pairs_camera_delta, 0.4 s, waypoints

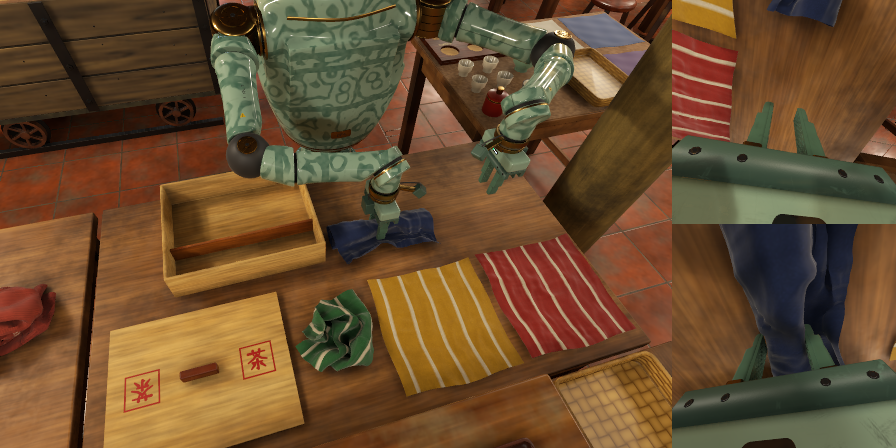R 104 7 999, -3 62 79, 27 76 -59, 45. L 356 -95 923, -3 60 80, -28 -77 57, 28. Base. Camera 813, 3 -60 -80

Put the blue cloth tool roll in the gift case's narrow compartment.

R: position x=-1 y=-5 z=+5 rotation rx=+0.5 ry=-0.2 rz=+0.0 grip=-14 | L: position x=+0 y=-1 z=+0 rotation rx=-0.1 ry=+0.0 rz=+0.0 | base forward=+0 left=+0 turn_left=+0.0
